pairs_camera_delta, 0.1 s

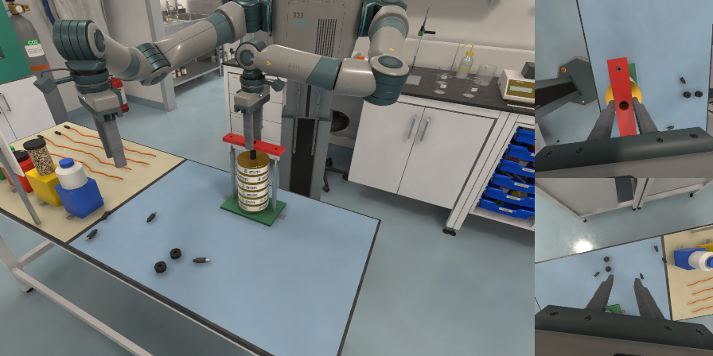R -362 -50 730, -2 82 57, -67 -43 60, 48. L -43 -110 944, -1 82 57, -45 51 -73, 40. Base. Camera 712, 2 -82 -57

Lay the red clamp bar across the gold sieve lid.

R: position x=+0 y=+0 z=+0 | L: position x=-1 y=+6 z=+5 rotation rx=-0.1 ry=-0.1 rz=+0.1 grip=-39 | base forward=+0 left=+0 turn_left=+0.0
